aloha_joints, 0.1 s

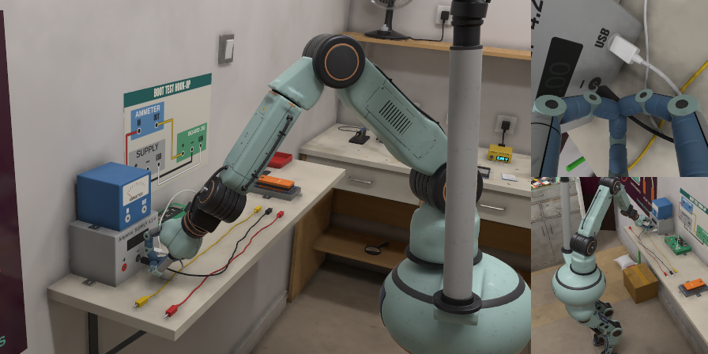R joints -37 36 107 -97 30 -52, 526 287 35, 65 -5 -76, -75 4 -66, 1, tips 0 -9 131, 8 2 134, -9 3 133. Torso joints 269. Base. Camera -105 1250 644, 35 -88 -33, -92 -39 7
[-0.653, 0.630, 1.862, -1.692, 0.522, -0.911, 0.01, 0.000, -0.009, 0.131, 0.008, 0.002, 0.134, -0.009, 0.003, 0.133, 0.269, 0.000, 0.000, 0.000]

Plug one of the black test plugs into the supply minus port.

[-0.649, 0.634, 1.855, -1.692, 0.519, -0.915, 0.00, 0.000, -0.006, 0.129, -0.003, -0.001, 0.127, 0.001, -0.001, 0.126, 0.269, 0.000, 0.000, 0.000]
